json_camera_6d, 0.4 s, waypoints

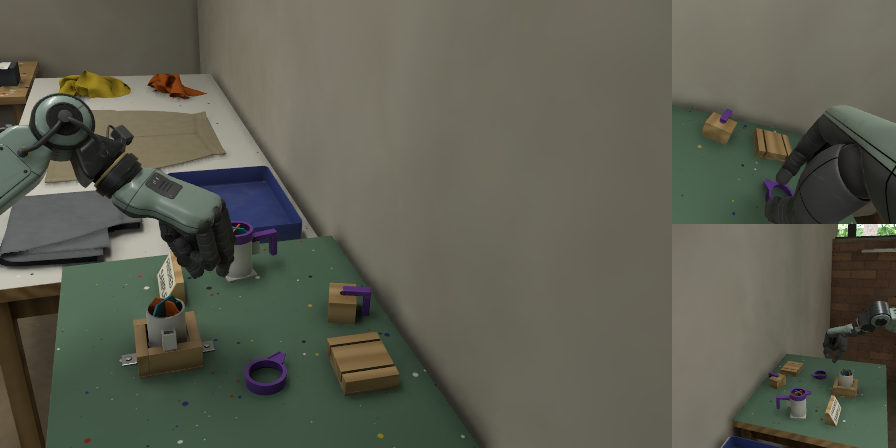R -180 59 854, 15 83 53, 97 -2 -24, 8, tips 19 37 149, 21 75 151, 8 53 89, -13 49 80. Base. Camera 597, 5 -89 -45
{"arm": {"position": [-0.180, 0.059, 0.854], "rotation": [0.184, -0.554, 0.812, 0.971, -0.025, -0.237], "gripper": 0.008, "thumb": [0.019, 0.037, 0.149], "index": [0.021, 0.075, 0.151], "middle": [0.008, 0.053, 0.089], "ring": [-0.013, 0.049, 0.080]}, "base": [0.000, 0.000, 0.000]}

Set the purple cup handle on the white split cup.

{"arm": {"position": [-0.121, 0.057, 0.881], "rotation": [-0.242, -0.449, 0.860, 0.955, -0.267, 0.130], "gripper": 0.008, "thumb": [0.019, 0.037, 0.149], "index": [0.020, 0.075, 0.150], "middle": [0.008, 0.052, 0.089], "ring": [-0.013, 0.049, 0.080]}, "base": [0.000, 0.000, 0.000]}
